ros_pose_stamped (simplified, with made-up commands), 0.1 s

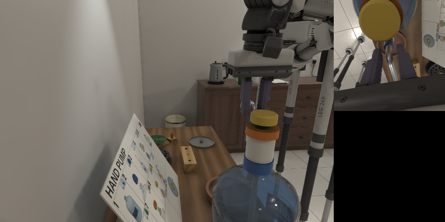R 737 306 363, -3 -4 -100, 90 -44 -1, 24. Base. Camera 1105 607 504, -45 -84 -31, -88 48 -2
pose: {position: {x: 0.7368, y: 0.3064, z: 0.3632}, orientation: {x: 0.848, y: 0.530, z: -0.023, w: 0.010}}
gripper: {position: 0.0241}
base: {forward: 0.0000, left: 0.0000, turn_left: 0.000}

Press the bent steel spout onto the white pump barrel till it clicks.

pose: {position: {x: 0.7379, y: 0.3056, z: 0.3972}, orientation: {x: 0.848, y: 0.530, z: -0.023, w: 0.010}}
gripper: {position: 0.0411}
base: {forward: 0.0001, left: -0.0002, turn_left: 0.000}
